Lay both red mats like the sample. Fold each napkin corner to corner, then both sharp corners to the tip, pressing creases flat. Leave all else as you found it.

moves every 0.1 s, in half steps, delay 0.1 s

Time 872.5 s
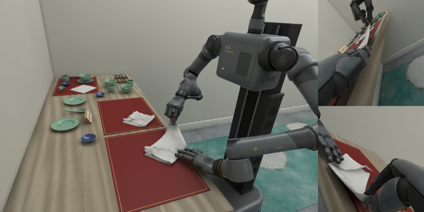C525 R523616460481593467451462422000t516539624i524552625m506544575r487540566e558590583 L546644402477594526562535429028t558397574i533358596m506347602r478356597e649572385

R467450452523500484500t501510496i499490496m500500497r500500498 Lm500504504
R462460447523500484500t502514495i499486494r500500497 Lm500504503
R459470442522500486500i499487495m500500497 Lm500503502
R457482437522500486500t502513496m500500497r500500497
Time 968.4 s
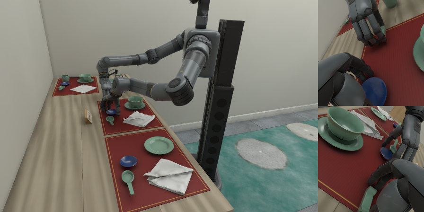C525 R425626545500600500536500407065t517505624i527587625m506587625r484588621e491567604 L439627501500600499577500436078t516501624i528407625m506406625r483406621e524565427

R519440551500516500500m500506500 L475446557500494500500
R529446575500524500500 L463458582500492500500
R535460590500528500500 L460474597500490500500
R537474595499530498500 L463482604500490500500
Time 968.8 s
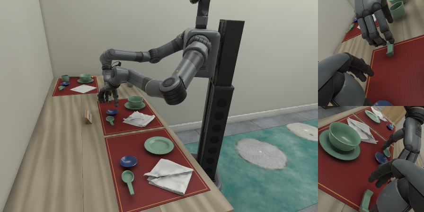C525 R428614555499600501526501403077t517500624i528593625m506594625r483594621e496569620 L434617512500600500580500440078t516501624i528407625m506406625r483406621e516568433

R538480597499532498500 L468482604498490501500
R538486597499532498500 L472482604499488503500
R538492597500532500500 L478482606501488502500
R537494595500532500500 L478482603501490502500
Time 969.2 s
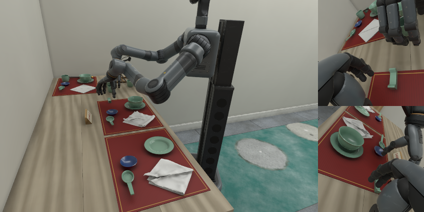C525 R436610576499600500502500400078t517499624i528593625m506594625r483594621e511573639 L426613534500600499585499447078t516501624i528407625m506406625r483406621e502574451

R535494590499530498500 L477482597501490502500e453496584
R526496570501522497500 L484486573500492500500
R517498543502514499500 L491492547500494500500
R509498518 L495498521
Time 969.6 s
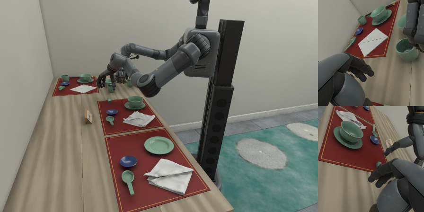C525 R443609595500600500481500402078t517499624i528593625m506594625r483594621e526573651 L421609554500600499588499453078t517501624i528407625m506406625r483406621e492574468

L497498504
hold
hold
L500500500 B500500499
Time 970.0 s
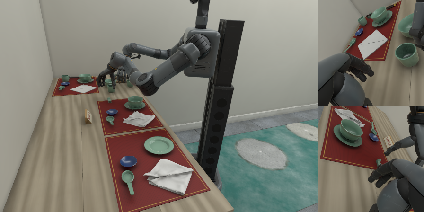C525 R444608597500600500479500402078t517499624i528593625m506594625r483594621e528573653 L420609557500600499589499454078t517501624i528407625m506406625r483406621e491574471

B504500489
R500500500 B510500471
R499502503 L499502503 B515499452
L497504508 B518499442
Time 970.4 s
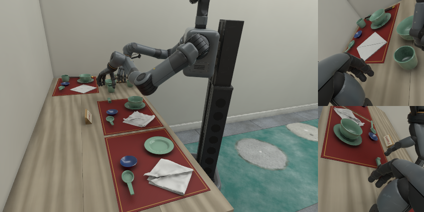C525 R444608601500600501476501403078t517499624i528593625m506594625r483594621e530573654 L420608561500600500587500451078t516501624i528407625m506406625r483406621e487574473

R499502507 B518499444
B515499456
B509500473
L501496493
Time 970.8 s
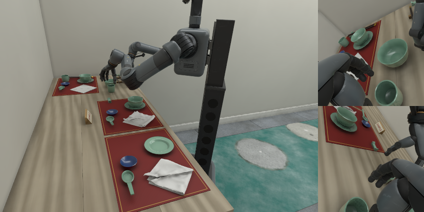C525 R448609623500600500460500408078t517499624i528593625m506594625r483594621e541573661 L417609589500600499578499438078t517501624i528407625m506406625r483406621e470574490

R501498493500500500500 L501498493
hold
hold
hold
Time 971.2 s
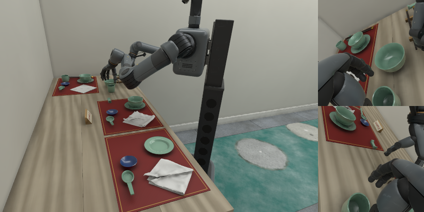C525 R449608624500600500459500409078t517499624i528593625m506594625r483594621e542573661 L417609590500600499577500437078t517501624i528407625m506406625r483406621e468574491

hold
hold
R502512499 L500512500
R500528500 L500528500
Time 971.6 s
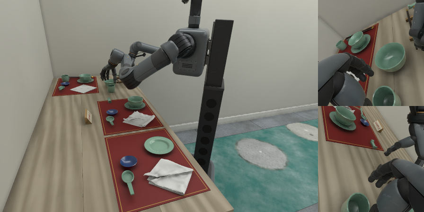C525 R448608624500600500459500409078t517499624i528593625m506594625r483594621e542573661 L417609590500600499578500437078t517501624i528407625m506406625r483406621e468574491

R497550499 L500550500
R497562499t500501500i500497500m500497500r500498500 L499564503t500498500i500502500m500502500r500503500
R499556498t500503500m500496500r500496500 L501556502t500496500i500503500m500504500r500504500
R500536500i500497500 L500536500i500503500
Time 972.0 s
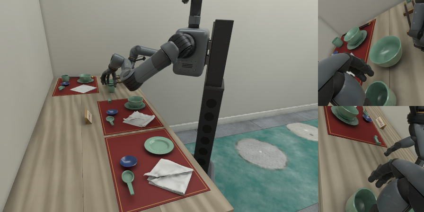C525 R448618624500600500459500409077t517499624i528593625m506594625r483594621e543576659 L417619590500600499578499437078t517501624i528407625m506406625r483407621e470577491

R502518499t500499500i500499500m500500499 L502518499t500498500i500501500m500500499
Rt500503500i500497500m500499500 L502506499t500494500i500504500m500501499
Rt500501500i500499500 Lt500501500i500499500
Rt500501500i500499500r500496500 Lt500496500i500502500m500502500r500505500
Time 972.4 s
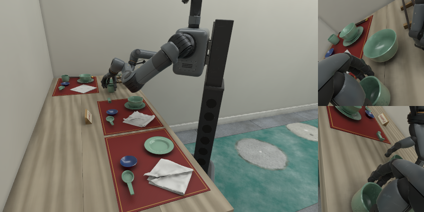C525 R448623624500600500459500409071t517502624i527589625m506591624r484590621e543577658 L417624590500600499577500437068t517495624i527411625m506409624r484410621e472579492

Rt500505500i500496500m500497500r501493500 Lt500499500m500502501r500503500
Rt500503500i499495500m500495500r500497500 Lt500493500i499508500m500507501r501507500
Rt500508500i499490500m500490500r501494500 L499500498t500490500i499511500m500512500r501510500
Rt500510500i499489500m500488500r501490500 Lt500490500i499511500m500512500r501511500
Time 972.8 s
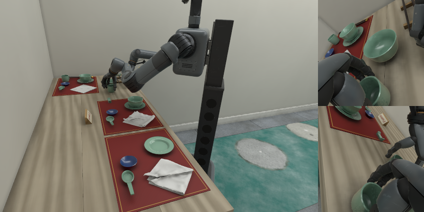C525 R448623624500600500459500409063t517506624i527585625m506586625r484585621e543577658 L417624590500600499577500437060t517492624i527415625m506414625r484415621e472579492

Ri500495500m500494500 Lt500492500i500504500m500505500r500505500
Rt500508500i500496500m500495500r500495499 Lt500498500i500504500m500504500r500503500
Rt500500499m500500499r500495499 Li500502500m500500499r500504500
Rt500503499i500495499m500499499 Lt501496499i500505499m500502499
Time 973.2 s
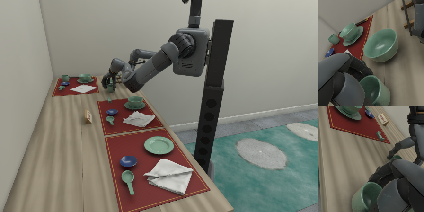C525 R448623624500600500459500409047t517514624i526578625m506578625r485576621e543577658 L417624590500600499577500437047t517485624i526422625m506422625r485424621e472579491

Rt501507499i499493499m500498499r500497500 Lt501491498i500506499
R499498498i500495499 L500498500t501491499m500502500
R499488498t501510499i499493499m500495500r500497500 L500488500t501490499i499507499m500504500r500503500
R500478500i499492499r500497500 L501476502i499508499
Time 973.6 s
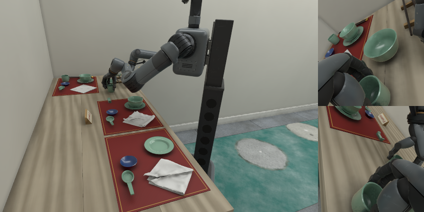C525 R448623624500600500459500409046t517514623i526576624m506577624r485572621e543577658 L417624590500600499577499437045t517485623i526423625m506423624r485427621e472579491

R501472502t501510499r500497500 L501472502t501490499m500504499
R501476502 L502476499
R500484500 L500484500
hold
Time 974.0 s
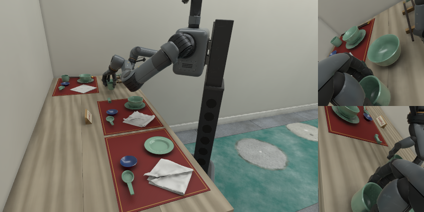C525 R448618624500600500459500409045t517514623i526575624m506575624r485569621e543576659 L417618590500600500577500437045t517485623i526423625m506424624r485430621e471578491

hold
hold
R500484500 L502484499
R498466496500502500500 L500466496
R492446479500508500500 L500446478501504502500
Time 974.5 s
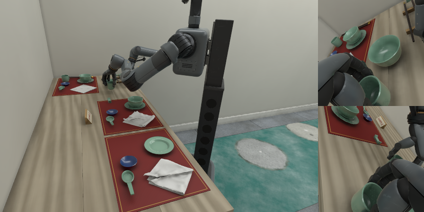C525 R448616624500600500459500409045t517514623i526575624m506575625r485569621e543575659 L417617590500600499578499437045t517485624i526423625m506424624r485430621e470577491

R483438457500516500500 L501440457500506500500e488478454
R469454430500526500500 L496456426500508500500e498480429
R460482408500532500500 L491482403500512500500e512486413
R455494399500536500500 L487496395499512498500e522484406
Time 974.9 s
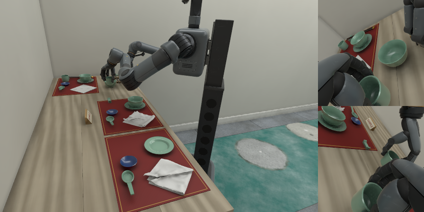C525 R444606616500600500448500414045t517514623i526575624m506575625r485569621e539574659 L417606581499600500575500434045t517485624i526423625m506424624r485430621e469574482

R457496398500536500500 L482498395499512498500
R460496399500536500500 L475498398500512500500
R464496402501536502500 L472498402500514500500
R467496400499536503500 L473498399500512500500
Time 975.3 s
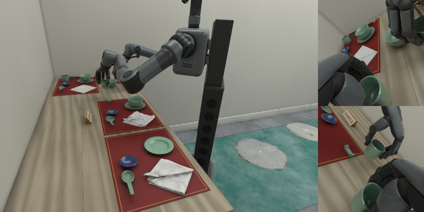C525 R436604594501600500428501431045t517514623i526575624m506575625r485569621e529579650 L413606559499600500568500427045t517485624i526423625m506424624r485430621e474569463

R473496399499536503500 L478498399499510498500
R480496398501536502500 L483496396499510498500
R484496407500534500500 L490496397500510500500
R490496427500528500500 L497498396500510500500
